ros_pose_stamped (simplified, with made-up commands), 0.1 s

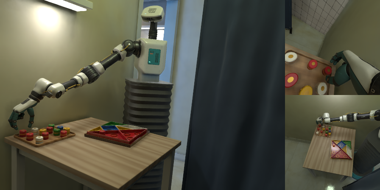R 383 -748 860, 0 -1 -100, 54 -84 1, 46, tips 15 16 124, 23 77 125, 6 77 125, -10 40 66, -22 39 59. Base. Camera 1512 -455 1206, -96 26 -14, 25 96 9
pose: {position: {x: 0.3831, y: -0.7481, z: 0.8600}, orientation: {x: 0.959, y: 0.282, z: -0.001, w: 0.004}}
gripper: {position: 0.0460}
thumb: {thumb_x: 0.0153, thumb_y: 0.0163, thumb_z: 0.1244}
index: {index_x: 0.0235, index_y: 0.0774, index_z: 0.1254}
middle: {middle_x: 0.0062, middle_y: 0.0771, middle_z: 0.1253}
ring: {ring_x: -0.0097, ring_y: 0.0405, ring_z: 0.0657}
little: {little_x: -0.0217, little_y: 0.0390, little_z: 0.0591}
base: {forward: 0.0000, left: 0.0000, turn_left: 0.000}

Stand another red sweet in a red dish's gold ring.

pose: {position: {x: 0.3824, y: -0.7461, z: 0.8604}, orientation: {x: 0.959, y: 0.282, z: -0.001, w: 0.004}}
thumb: {thumb_x: 0.0154, thumb_y: 0.0160, thumb_z: 0.1246}
index: {index_x: 0.0234, index_y: 0.0778, index_z: 0.1256}
middle: {middle_x: 0.0061, middle_y: 0.0770, middle_z: 0.1249}
ring: {ring_x: -0.0098, ring_y: 0.0405, ring_z: 0.0656}
little: {little_x: -0.0215, little_y: 0.0390, little_z: 0.0592}
base: {forward: 0.0000, left: -0.0001, turn_left: 0.000}
